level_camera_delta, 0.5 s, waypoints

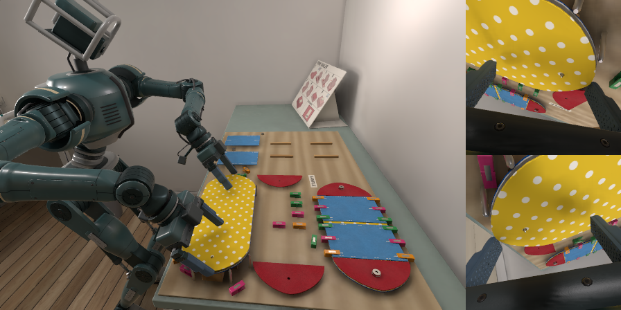R -72 422 411, 59 80 7, 14 -19 97, 110. L -35 422 677, 55 80 -23, 12 19 97, 110. Base. Camera 494, -3 45 89, 100 7 0

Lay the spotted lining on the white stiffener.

R500500492502499500500 L500500508499502501500 B500500500
